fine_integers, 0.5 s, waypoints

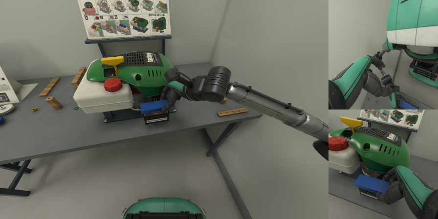R 488 4 140, -2 47 -88, 98 17 6, 22, tips 15 21 124, 15 69 125, 7 45 63, -10 43 56, -22 41 51. L 352 -6 506, 0 0 -100, 54 84 1, 66, tips 15 -6 125, 24 -87 126, 7 -87 126, -10 -41 66, -21 -39 60. Base. Head 0 35. Camera 183 0 448, 67 0 -75, 0 -100 0
48819,384,14013,-17645,-21276,-5115,2157,1534,2055,12429,1530,6919,12542,678,4505,6255,-993,4286,5591,-2162,4147,5118,35162,-553,50626,8906,30087,71,6600,1495,-603,12452,2370,-8715,12567,669,-8693,12561,-978,-4051,6572,-2096,-3913,5969,0,0,0,12,6195

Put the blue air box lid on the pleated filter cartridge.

49185,221,13520,-17694,-21151,-5215,662,1740,4685,11652,1910,4390,11658,679,4507,6247,-1006,4315,5568,-2092,4062,5196,35194,-513,50592,8905,30091,64,6629,1463,-577,12455,2366,-8720,12565,665,-8710,12564,-981,-4050,6569,-2146,-3919,5926,3,8,-2,25,6188
